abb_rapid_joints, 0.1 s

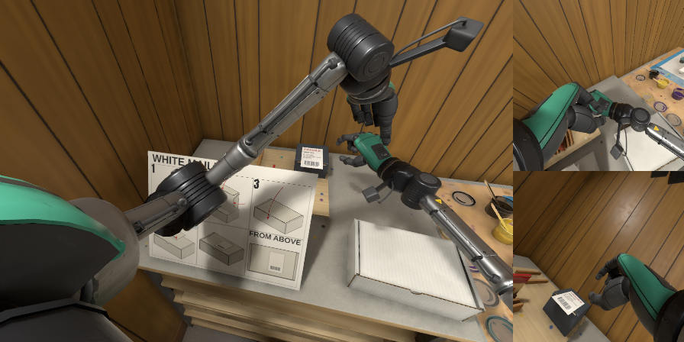R joints 52 14 -55 61 -42 16 88, 655 83 212, 48 62 -62, 40 48 78, 17, tips 15 25 124, 15 69 126, 6 43 74, -10 40 66, -21 39 60. L joints 55 13 -34 105 29 -97 61, 536 3 356, 6 -40 -92, -99 -13 -1, 0, tips 15 -37 125, 16 -57 126, 6 -43 74, -10 -40 66, -22 -40 59. Torso joints 339. Base. Head 29 40. Camera 93 42 603, 64 37 -67, 48 -88 -2
T_ROB_R: MoveAbsJ [51.6,14.2,-55.1,61.0,-41.6,16.4,87.6], vmax, fine, tool0;
T_ROB_R: g_MoveTo 16.7;
T_ROB_R: Set_thumb [15.0,24.5,124.4];
T_ROB_R: Set_index [15.5,69.0,125.9];
T_ROB_R: Set_middle [6.4,43.4,74.4];
T_ROB_R: Set_ring [-9.9,40.3,65.8];
T_ROB_R: Set_little [-21.0,39.4,59.5];
T_ROB_L: MoveAbsJ [55.1,13.2,-34.4,105.0,28.9,-97.5,60.7], vmax, fine, tool0;
T_ROB_L: g_MoveTo 0.0;
T_ROB_L: Set_thumb [14.6,-36.8,124.5];
T_ROB_L: Set_index [15.9,-56.9,125.8];
T_ROB_L: Set_middle [6.3,-43.4,73.9];
T_ROB_L: Set_ring [-9.8,-40.2,65.9];
T_ROB_L: Set_little [-21.7,-39.5,59.4];
Set_torso [339.5];
Set_base [0.0,0.0,0.0];
Set_head [28.9,40.2];

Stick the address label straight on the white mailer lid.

T_ROB_R: MoveAbsJ [51.5,14.4,-55.0,61.2,-41.6,16.5,87.6], vmax, fine, tool0;
T_ROB_R: g_MoveTo 17.1;
T_ROB_R: Set_thumb [15.1,24.0,124.7];
T_ROB_R: Set_index [15.4,68.9,125.9];
T_ROB_R: Set_middle [6.3,43.5,74.5];
T_ROB_R: Set_ring [-9.9,40.3,65.4];
T_ROB_R: Set_little [-21.6,39.5,59.7];
T_ROB_L: MoveAbsJ [55.2,13.0,-34.6,105.0,28.7,-97.5,60.8], vmax, fine, tool0;
T_ROB_L: Set_thumb [14.6,-36.7,124.3];
T_ROB_L: Set_index [15.8,-56.4,125.1];
T_ROB_L: Set_middle [6.3,-43.5,74.0];
T_ROB_L: Set_ring [-9.9,-40.1,65.7];
T_ROB_L: Set_little [-21.2,-39.5,59.5];
Set_base [3.4,2.5,3.2];
